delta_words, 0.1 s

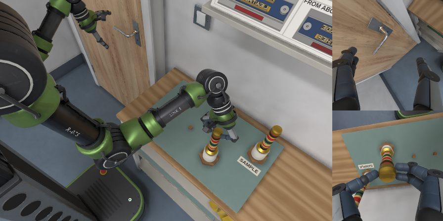R 169 741 393, -1 100 0, -70 -1 72, 32, tips 0 -26 128, 12 23 130, -12 22 130. L -282 658 883, 37 76 54, -3 59 -81, 126, tips 0 75 145, 12 -74 147, -12 -74 147. Base. Camera 1775, -2 83 56, 100 2 0

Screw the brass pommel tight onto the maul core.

R right 0 ccw 37 tipright 1 close 1t500501500i500500500m500500500 L right 0 B500500500
